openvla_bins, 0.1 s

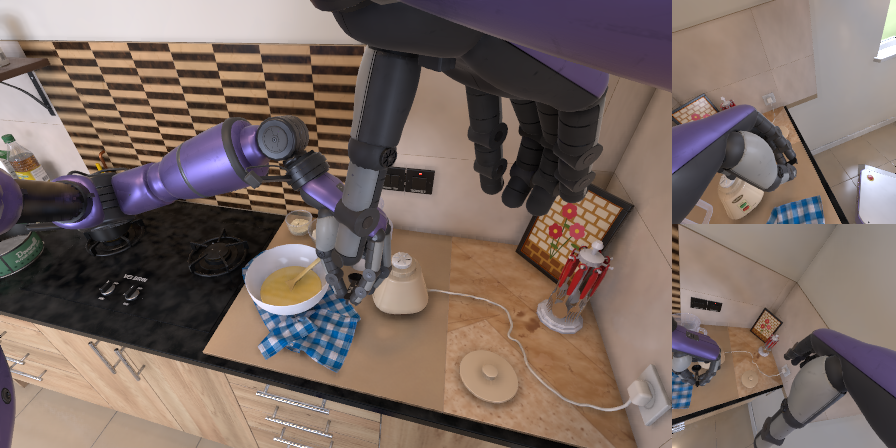R 99 -15 371, 5 78 63, 87 -34 36, 168, tips 26 -18 216, 37 182 218, 7 183 219, -22 184 213, -49 181 180. L 31 135 750, -2 94 34, -97 -10 23, 7, tips 26 -62 218, 42 -96 219, 12 -95 219, -18 -74 98, -39 -73 89. Camera 823, -5 -78 -63

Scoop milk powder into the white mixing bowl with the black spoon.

128 128 128 128 128 128 255 128 128 128 128 128 128 128 128 128 128 128 128 128 128 128 126 119 131 122 117 120 0 128 128 128 128 128 128 128 128 128 128 128 128 128 128 128
